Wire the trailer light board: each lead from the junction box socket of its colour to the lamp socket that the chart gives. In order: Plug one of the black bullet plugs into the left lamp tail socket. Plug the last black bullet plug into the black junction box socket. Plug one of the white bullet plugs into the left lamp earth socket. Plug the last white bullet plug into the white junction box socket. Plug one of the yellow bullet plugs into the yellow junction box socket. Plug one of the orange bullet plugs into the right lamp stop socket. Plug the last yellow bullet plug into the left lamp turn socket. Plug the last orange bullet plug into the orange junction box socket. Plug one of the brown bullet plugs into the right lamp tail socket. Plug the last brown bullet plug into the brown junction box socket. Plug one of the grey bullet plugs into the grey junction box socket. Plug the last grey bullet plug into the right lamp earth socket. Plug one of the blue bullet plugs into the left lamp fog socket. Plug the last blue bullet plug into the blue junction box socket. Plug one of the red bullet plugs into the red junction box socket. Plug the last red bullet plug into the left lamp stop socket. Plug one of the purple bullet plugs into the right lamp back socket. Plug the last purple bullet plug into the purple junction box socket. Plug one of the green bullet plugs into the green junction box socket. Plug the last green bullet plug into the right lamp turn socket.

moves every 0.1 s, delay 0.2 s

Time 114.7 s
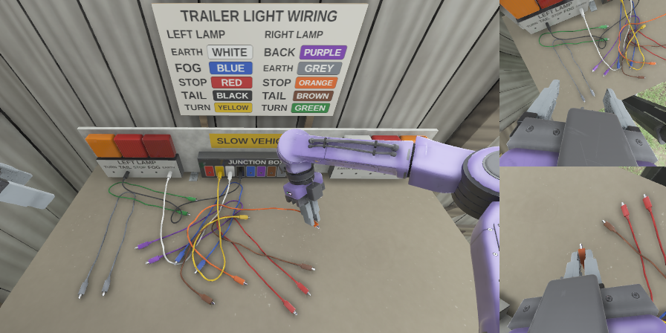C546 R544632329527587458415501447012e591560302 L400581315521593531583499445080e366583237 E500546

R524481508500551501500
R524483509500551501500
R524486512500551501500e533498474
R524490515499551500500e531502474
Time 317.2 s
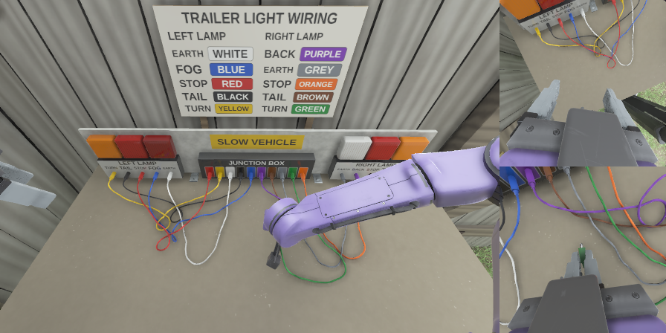C546 R524639333507587549599500485011e593548297 L400581316521593531583500445079e366572230 E500546

R569459518500498499500e562510440
R570464519500497499500e553518441
R571473519500497499500e545526444
R572482520
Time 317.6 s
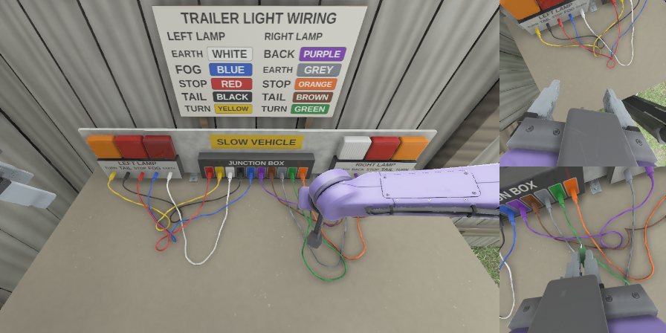C546 R544624338505587549599501487011e614548280 L400581316520593531583500445079e366572230 E500546

R574493520500498500500
R575503520500498500500
R576514520500497500500
R576522520500497499500
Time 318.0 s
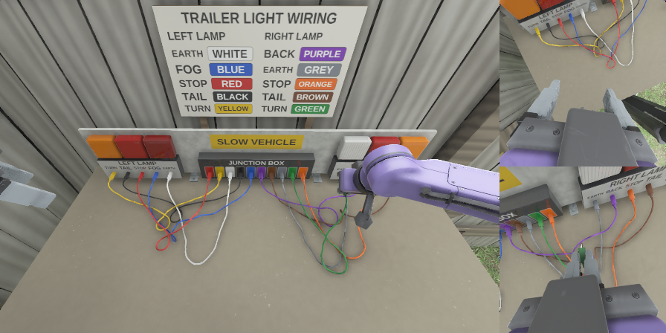C546 R567616345504587550600501490011e627556262 L400581316520593531583500445079e366572230 E500546

R577527520500497499500
R577529520501497499500
R577529520
R576530520501498499500
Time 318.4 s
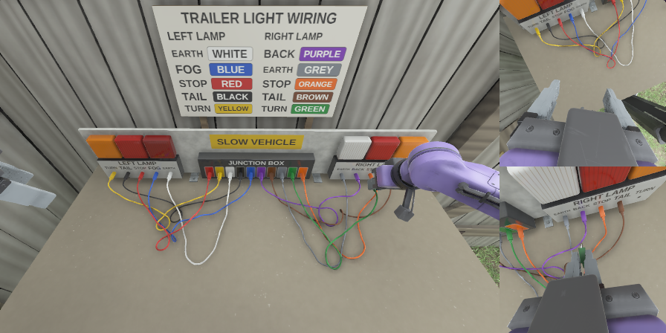C546 R592622351502587549600501494011e632566252 L400581316520593531583500445079e366572230 E500546

R572529521500498499500
R564528523500498499500
R549526526
R534524527501499499500
